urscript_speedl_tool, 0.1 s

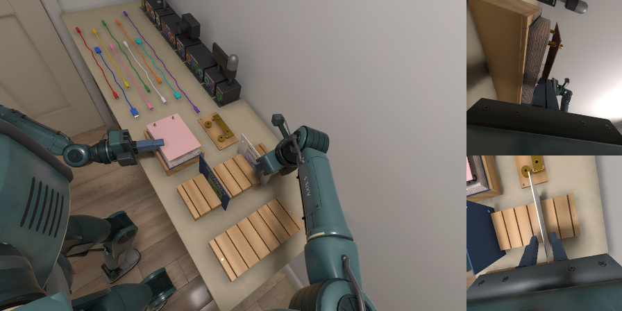R 166 565 324, -20 94 27, 83 1 56, 26. L -134 584 380, 97 -2 26, -3 -100 4, 0. Base. Camera 665, 12 85 52, 99 -14 0

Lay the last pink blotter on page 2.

speedl(in_tool([0.000, -0.004, 0.001, 0.00, 0.00, 0.00]), a=5) # right
rq_move(255) # right
speedl(in_tool([0.000, 0.000, 0.000, 0.00, 0.00, 0.00]), a=5) # left
rq_move(231) # left
set_base([0.000, 0.000, 0.00])
